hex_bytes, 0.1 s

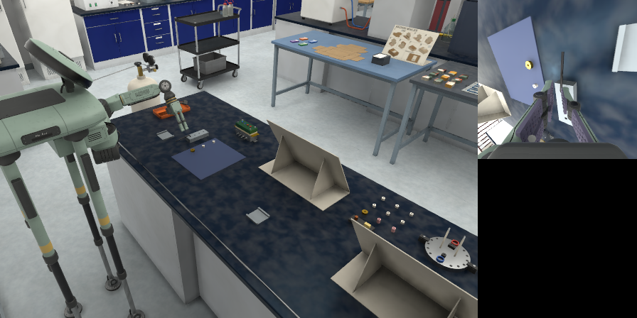R -316 944 1704, 38 85 -37, -46 52 72, 14. Base. Camera 1027, 0 56 83, 100 0 0

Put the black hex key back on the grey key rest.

82D84180B9727F280CE21800800800
